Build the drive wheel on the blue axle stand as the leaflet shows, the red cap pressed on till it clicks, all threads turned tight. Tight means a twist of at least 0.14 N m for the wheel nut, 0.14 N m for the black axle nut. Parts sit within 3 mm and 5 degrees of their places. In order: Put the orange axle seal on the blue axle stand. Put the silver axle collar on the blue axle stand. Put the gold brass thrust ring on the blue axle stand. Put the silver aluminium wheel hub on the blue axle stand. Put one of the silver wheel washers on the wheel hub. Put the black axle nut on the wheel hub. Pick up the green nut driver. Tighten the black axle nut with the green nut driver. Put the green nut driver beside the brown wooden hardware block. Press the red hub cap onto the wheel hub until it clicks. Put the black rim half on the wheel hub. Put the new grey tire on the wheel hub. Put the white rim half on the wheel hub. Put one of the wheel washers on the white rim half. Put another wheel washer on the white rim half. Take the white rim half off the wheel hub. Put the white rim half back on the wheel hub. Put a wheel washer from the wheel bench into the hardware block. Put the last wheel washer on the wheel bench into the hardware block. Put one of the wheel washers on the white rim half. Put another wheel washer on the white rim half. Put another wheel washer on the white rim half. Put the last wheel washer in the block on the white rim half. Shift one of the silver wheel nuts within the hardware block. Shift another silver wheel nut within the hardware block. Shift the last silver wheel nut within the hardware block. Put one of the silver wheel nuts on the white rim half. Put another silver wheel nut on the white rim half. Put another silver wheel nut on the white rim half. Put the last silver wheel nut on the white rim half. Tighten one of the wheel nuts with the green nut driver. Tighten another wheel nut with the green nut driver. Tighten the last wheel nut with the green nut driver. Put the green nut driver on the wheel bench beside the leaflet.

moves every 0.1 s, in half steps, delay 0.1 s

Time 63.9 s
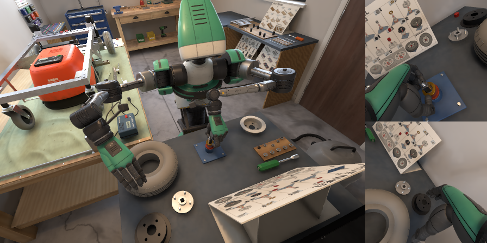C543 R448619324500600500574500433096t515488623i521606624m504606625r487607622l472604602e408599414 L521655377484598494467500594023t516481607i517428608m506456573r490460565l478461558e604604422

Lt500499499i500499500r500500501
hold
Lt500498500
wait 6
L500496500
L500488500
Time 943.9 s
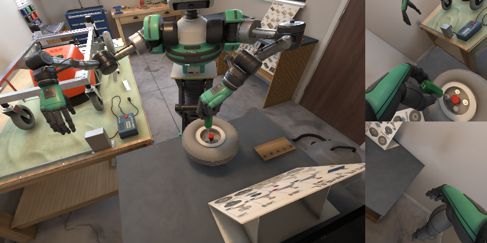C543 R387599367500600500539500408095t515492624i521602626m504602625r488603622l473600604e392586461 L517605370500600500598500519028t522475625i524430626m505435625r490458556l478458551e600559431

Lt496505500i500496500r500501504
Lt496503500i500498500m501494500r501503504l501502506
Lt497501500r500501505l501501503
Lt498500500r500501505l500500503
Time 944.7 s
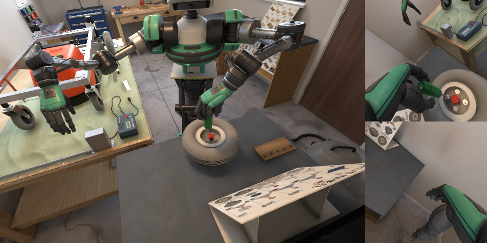C543 R387599367500600500539500408095t515492624i521602626m504602625r488603622l473600604e392586461 L517605370500600500598500519040t515481624i524426626m506426626r490459565l478460558e600559431

hold
hold
L502502500l500501501
hold
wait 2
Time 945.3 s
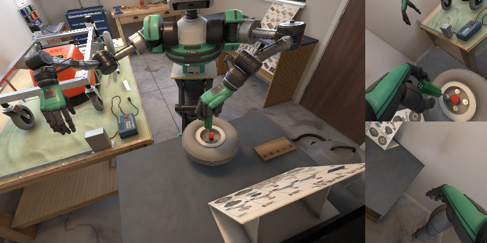C543 R387599367500600500539500408095t515492624i521602626m504602625r488603622l473600604e392586461 L517605370500600500598500519040t515481624i524426626m506426626r490460566l479461560e600559431

L500498500500464498500
L500498500500434500500
L498496502500448502500
L500498502500478502500
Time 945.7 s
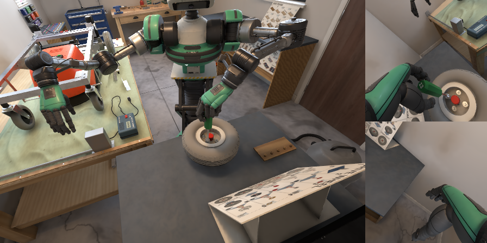C543 R387599366500600500539500408095t515492624i521602626m504602625r488603622l473600604e392586461 L517605370500600500591500541040t515481624i524426626m506426626r490460566l479461560e603557433

hold
hold
hold
hold
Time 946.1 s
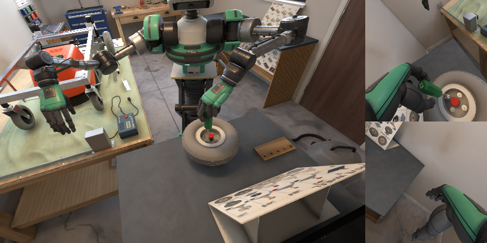C543 R387599367500600500539500408095t515492624i521602626m504602625r488603622l473600604e392586461 L517605370500600500587500550040t515481624i524426626m506426626r490460566l479461560e604556434

Lt500495500i500506500m500506500
hold
Lt500495500i500506500m500506500
Lt500496500i500506500m500506500
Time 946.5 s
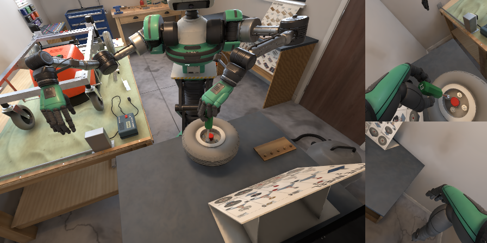C543 R387599367500600500539500408095t515492624i521602626m504602625r488603622l473600604e392586461 L517605370500600500587500550030t515476624i524431626m506431626r490460566l479461560e604556434

Lt500496500i500506500m500506500
Lt500501500i500501500m500506500
Lt500494499i499503499m500502499
Lt501485496i499506498m500504497r500500497l500499498
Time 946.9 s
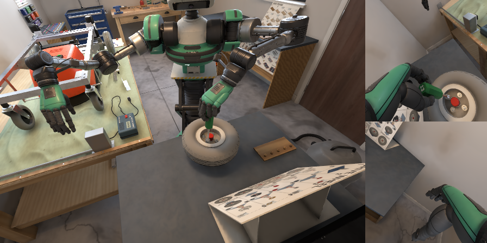C543 R387599367500600500539500408095t515492624i521602626m504602625r488603622l473600604e392586461 L517605370500600500587500550027t515477625i524435626m506436626r490460566l479461560e604556433

Lt501481495i499508498m500505497l501500497
Lt501484496r500500497l501499497
L500498500500504500500t501484496i499509497m499507497r500500497l501499497
L500498502500510500500r500500497
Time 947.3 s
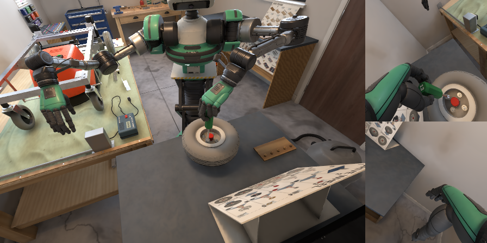C543 R387599367500600500539500408095t515492624i521602626m504602625r488603622l473600604e392586461 L517605370500600500587500550024t515474624i524435626m507436625r490460563l479460557e604556433

L500500500500532498500r500500497l500500498
L500500500500570498500t502484496r500500497l500500498
L500500500500598498500
L500500500500612500500t502482495i498510497m500507498r500499497l500499498
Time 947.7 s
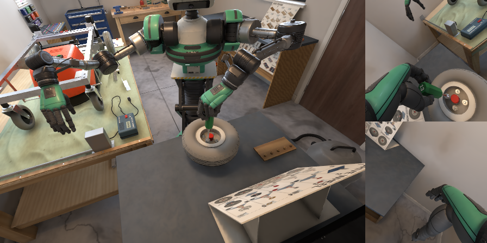C543 R387599367500600500539500408095t515492624i521602626m504602625r488603622l473600604e392586461 L517605370501600500598499518023t515474624i524435625m506437625r490460559l479460554e601559431

L498500500500594502500t501480494i498511497m500508498l500499498
L498500502500552502500t500478493i498513496m500508497
Lr500499499l500499499
hold
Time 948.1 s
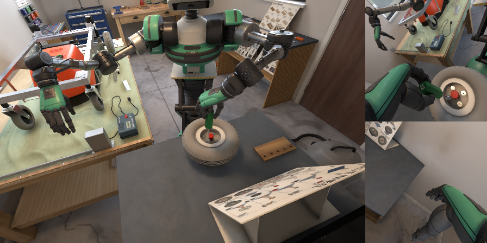C543 R387599366500600500539500408095t515492624i521602626m504602625r488603622l473600604e392586461 L517605370500600500594500466023t518474624i524434625m505437625r490459557l478459552e588565424

hold
Lt498479493r499499499
Lt498483495i498511497m500506498
Lt499493498i499504499m500502499r500499500
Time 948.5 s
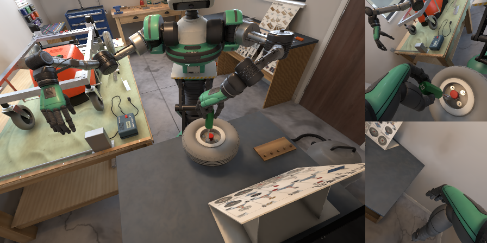C543 R387599367500600500539500408095t515492624i521602626m504602625r488603622l473600604e392586461 L517605370500600500594500466023t517474624i524434625m505437625r490458556l478458551e588564424

Lt500501500i500499500m500499500r501501501
L502500500500502500500t500501500i500499500
L500500500t500502500i500498500m500498500
Lt500502500i500498500m500497500
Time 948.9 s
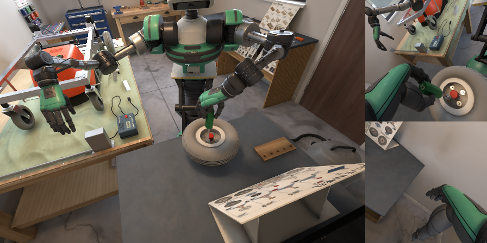C543 R387599367500600500539500408095t515492624i521602626m504602625r488603622l473600604e392586461 L517605370500600500594500466026t518476624i524432626m505436625r491459557l478458551e588564424

Lt499505500i500495500m500493500l500501501
Lt498505500i500494500m500492500r499501502l500502503
Lt498503500i500496500m501494500r499501506l501503504
Lr500500504l501501505
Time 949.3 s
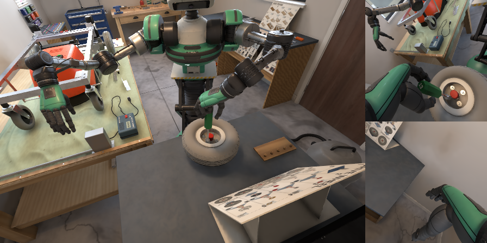C543 R387599367500600500539500408095t515492624i521602626m504602625r488603622l473600604e392586461 L517605370500600500594500465038t517480624i524427626m505428625r490459558l478460553e588565424

Lr500500503
Lr500500502l500500504
Lr500500502l500500502
Lt499499500r500500502
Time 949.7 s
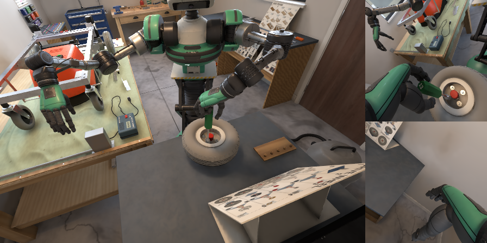C543 R387599367500600500539500408095t515492624i521602626m504602625r488603622l473600604e392586461 L517605370500600500594500465039t516481624i524426626m506427625r490460563l479461558e588565424

Lr500500502l500500501
Lr500500502
hold
hold
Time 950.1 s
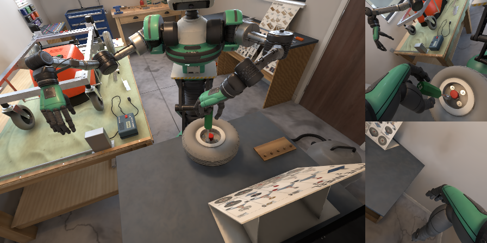C543 R387599367500600500539500408095t515492624i521602626m504602625r488603622l473600604e392586461 L517605370500600500594500465039t515480624i524426626m506427625r490460566l478461560e588565424

L502500500500466500500
L502500500500432500500
L502498500500416500500e566482539
L500496502500416500500
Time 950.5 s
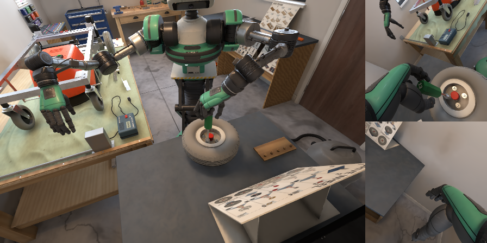C543 R387599366501600500539500408095t515492624i521602626m504602625r488603622l473600604e392586461 L517606370501600500600500495039t515480624i524426626m506427625r490460566l478461560e594564426

L500496502500416500500
L498498502500422502500e532466528
L498498500500450502500
L500498500500480502500
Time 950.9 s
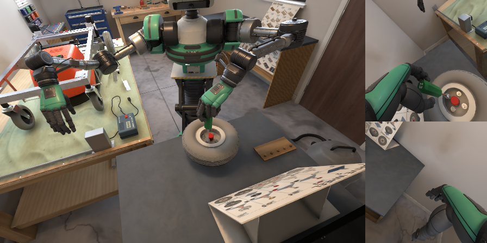C543 R387599367500600500539500408095t515492624i521602626m504602625r488603622l473600604e393586461 L517605370500600500587500549039t515480624i524426626m506427625r490460566l478461560e603558433

hold
hold
Lt500498500i500504499m500502500
Lt500496500i500506499m500504500
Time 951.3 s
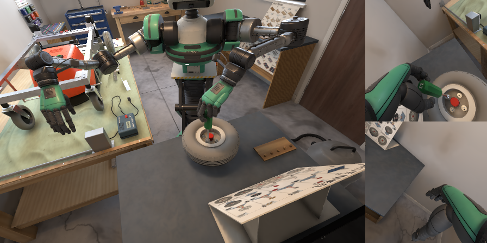C543 R387599366500600500539500408095t515492624i521602626m504602625r488603622l473600604e393586461 L517605370500600500585500553038t515480624i524426626m506427625r490460566l478461560e604557433

Lt500496500i500505500m500504500
Lt500496500i500504500m500504500
Lt500496500i500504500m500504500
Lt500496500i500505500m500504500
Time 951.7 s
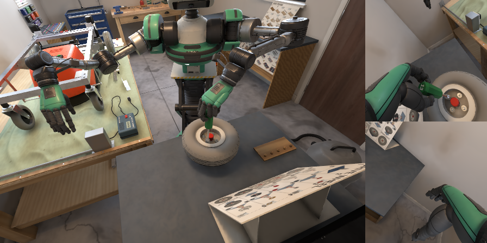C543 R387599367500600500539500408095t515492624i521602626m504602625r488603622l473600604e393586461 L517605370500600500585500552028t515475624i524432625m506432625r490460566l478461560e604557433

Lt500501500i499499500m500504500
Li499499500m500504500
Lt501491498i499504499m500502499r500500499l501500499
Lt501483496i499508498m500504498r500500497l501500497
Lt501488498i500506499m500502499
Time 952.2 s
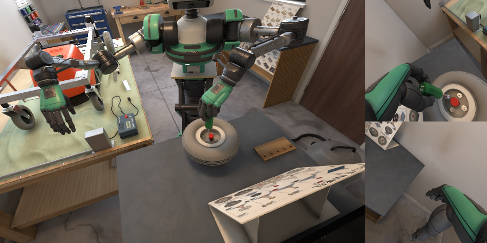C543 R387599367500600500539500408095t515492624i521602626m504602625r488603622l473600604e393586461 L517605370500600500585500552026t515476624i523433625m506435625r490460566l479461559e604557433

L500500500500506500500t501488497i499507498m500504498r500500497l501500497
L500500500500516500500t501487497i499508498m500505498r500500497l500500498
L500500500500548498500t501486496i499509498m500506498l500500498e486532484
L500500500500582498500r500500497l500500498
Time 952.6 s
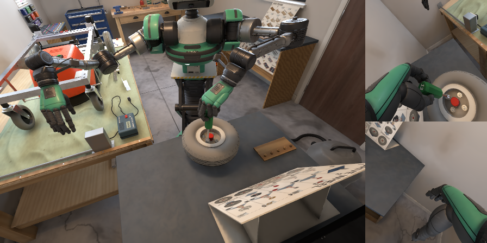C543 R387599367500600500539500408095t515492624i521602626m504602625r488603622l473600604e393586461 L517605370500600500588500548024t516473624i524433625m506435625r490460562l479460556e604558433

L500502500500604500500t499483496i499510498m500506498l500499498
L500502502500610500500t496482495i498511497m500507497r500499497l500499498
L500500502500580502500t495480494m500508497l500499498
L498500502500536500500t494481494i498511497l500499498
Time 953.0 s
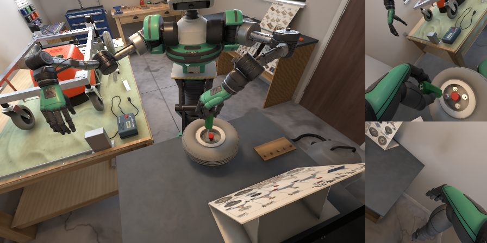C543 R387599366500600500539500408095t515492624i521602626m504602625r488603622l473600604e392586461 L517605370500600500599500485022t520472624i524434626m506435625r491460559l479460553e593565426

Lt493481494r499499499
Lt492481494r499499499l500499499
L502500502500502500500
hold
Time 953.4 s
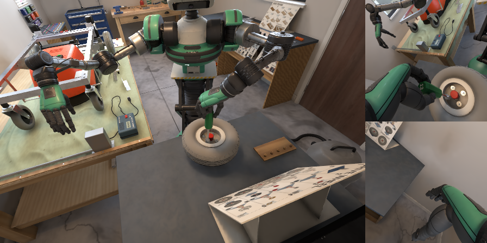C543 R387599367500600500539500408095t515492624i521602626m504602625r488603622l473600604e392586461 L517605370500600500595500470022t521472624i523434626m506435625r490458557l478458551e589566424

Lt494489497i500507498m500505498
Lt499498500i500501500m500501500
Lt500501500i500499500m500499500
Lt500501500i500498500m500498500
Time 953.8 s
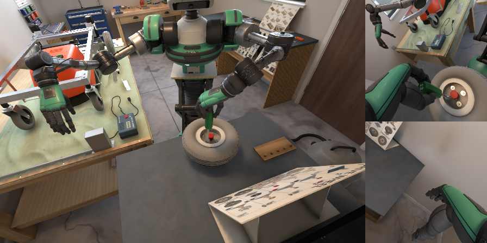C543 R387599367500600500539500408095t515492624i521602626m504602625r488603622l473600604e392586461 L517605370500600500595500469023t521472624i524434626m506435625r490458556l478458551e589566424

Lt499502500i500498500m500498500
Lt499502500i500497500m500497500
L500500500t497507500i500494500m500493500r500500502l500501501
Lt496505500r500501504l501503503
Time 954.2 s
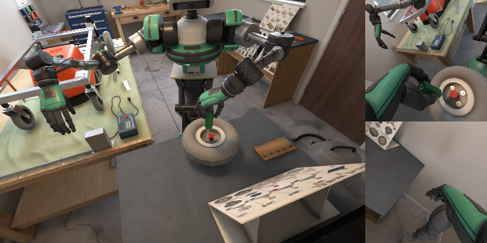C543 R387599367500600500539500408095t515492624i521602626m504602625r488603622l473600604e392586461 L517605370500600500595500469028t521475624i524431626m506432625r490458556l478458551e589566424

Lt496504500r500501503l501503504
Lt497501500r500501506l501501505
Ll500500504
Lr500500504l500500503
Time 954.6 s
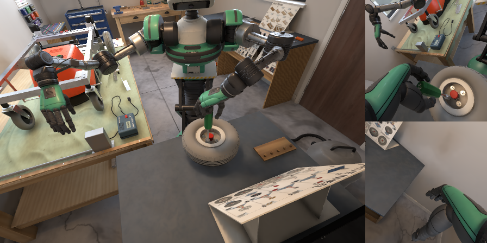C543 R387599367500600500539500408095t515492624i521602626m504602625r488603622l473600604e392586461 L517605370500600500595500469039t517480624i524426626m506426625r490460561l479461555e589566424

Lt499500500r500500502
Lr500500502l501500502
hold
L500500500500490500500
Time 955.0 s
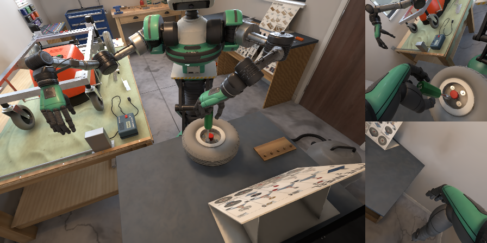C543 R387599367500600500539500408095t515492624i521602626m504602625r488603622l473600604e392586461 L517605370500600500595500469039t515480624i524426626m506426625r490460565l479461559e589566424

L500500500500464500500e532490516
L502498500500440500500
L502496500500430500500
L500498502500440502500
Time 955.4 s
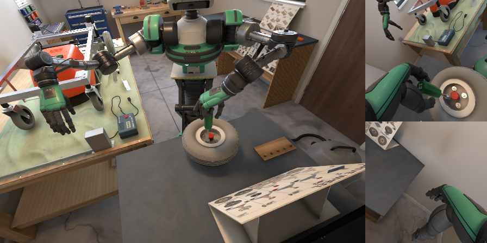C543 R387599366501600500539500408095t515492624i521602626m504602625r488603622l473600604e392586461 L517605370501600500600499491039t515480624i524426626m506426625r490460566l479461560e594565427

L500498502500466502500
hold
hold
hold
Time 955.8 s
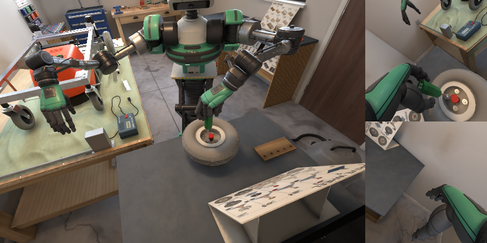C543 R387599367500600500539500408095t515492624i521602626m504602625r488603622l473600604e393586461 L517605370500600501598500519039t515480624i524426626m506426625r490460566l479461560e600563430

L500500500t500495500i500506500m501504501
hold
Lt500495500i500507500m500505500
Lt500496500i500507500m500506500
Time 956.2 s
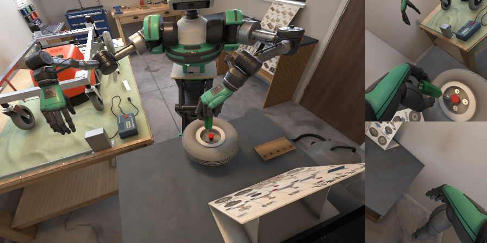C543 R387599367500600500539500408095t515492624i521602626m504602625r488603622l473600604e392586461 L517605370500600501598500519032t515477624i524430626m506429626r490460566l479461560e600564430

Lt500496500i500507500m500506500
Lt500501500i500501499m500505500
Lt500495499i500504499m500502499
Lt501486497i499507498m500504498r500500498l500500498
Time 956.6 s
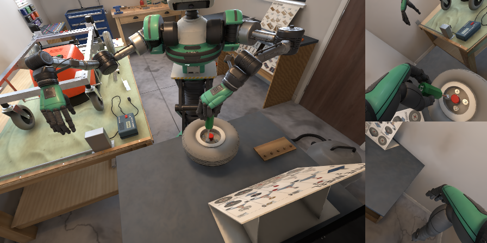C543 R387599367500600500539500408095t515492624i521602626m504602625r488603622l473600604e392586461 L517605370500600501598500519027t515477625i524435626m506435626r490460566l479461560e600564430

Lt501481495i499509498m500506497r500500497l500500497
Lr500500497l501500497
L500498500500502500500i498510497m499508497r500500497l501499497
L500498500500508500500r500500497
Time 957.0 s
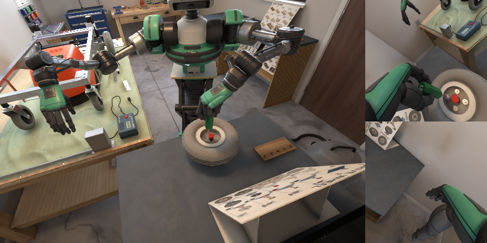C543 R387599367500600500539500408095t515492624i521602626m504602625r488603622l473600604e392586461 L517605370500600501598500519024t515473624i524436626m507434625r490460563l479461557e600564430

L500500500500526500500t501483495r500500497l500500498
L500500500498564498500t501482495m500509497r500500497l500500498e456508473
L500500502498598498500i499511497l500500498
L498502502500614500500t499481495r500499497l500499498
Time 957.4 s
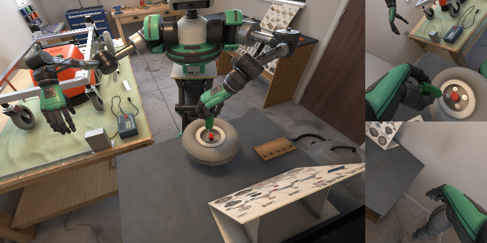C543 R388599367500600500539500408095t515492624i521602626m504602625r488603622l473600604e392586461 L517605370501600500599499488022t518473624i524436626m505435625r490460560l479460554e596565427

L498502502500600500500t496480493i498512496m500509496l500499498e395498459
L500500502500558500500t492479493i498513496
L502500502t489480493m501507497r500499499l500499499
Lt487480494
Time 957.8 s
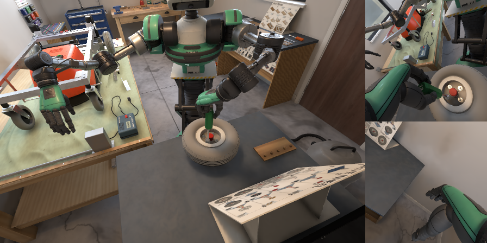C543 R387599366501600500539500408095t515492624i521602626m504602625r488603622l473600604e392586461 L517605370500600500578500438020t525471624i524436626m505437625r490459557l478459552e578565421

hold
Lt485480493r499499499
Lt488483495i498511497m501506498
Lt494493498i499505499m500503499r500499500
